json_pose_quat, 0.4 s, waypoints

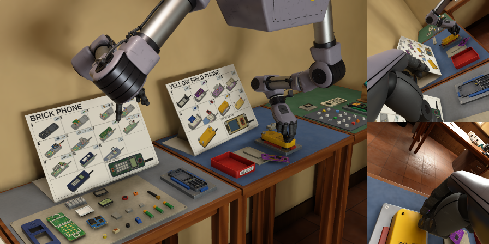R 184 -332 56, 0 0 -100, -95 32 0, 5, tips 15 36 125, 21 56 126, 5 56 125, -12 43 55, -28 40 51. L 320 281 293, 0 -17 -98, -18 97 -17, 96, tips 15 12 123, 26 -105 124, 5 -106 125, -16 -106 122, -40 -102 103. Base. Camera -834 987 767, 73 -58 -36, -63 -78 -3
{"right": {"position": [0.184, -0.332, 0.056], "rotation": [0.000, 0.584, -0.812, -0.002], "gripper": 0.005, "thumb": [0.015, 0.036, 0.125], "index": [0.021, 0.056, 0.126], "middle": [0.005, 0.056, 0.125], "ring": [-0.012, 0.043, 0.055], "little": [-0.028, 0.040, 0.051]}, "left": {"position": [0.320, 0.281, 0.293], "rotation": [0.009, 0.088, -0.992, 0.086], "gripper": 0.096, "thumb": [0.015, 0.012, 0.123], "index": [0.026, -0.105, 0.124], "middle": [0.005, -0.106, 0.125], "ring": [-0.016, -0.106, 0.122], "little": [-0.040, -0.102, 0.103]}, "base": [0.000, 0.000, 0.000]}

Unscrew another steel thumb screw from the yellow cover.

{"right": {"position": [0.184, -0.331, 0.057], "rotation": [0.000, 0.335, -0.942, 0.001], "gripper": 0.007, "thumb": [0.015, 0.035, 0.125], "index": [0.021, 0.057, 0.126], "middle": [0.005, 0.057, 0.124], "little": [-0.027, 0.040, 0.051]}}
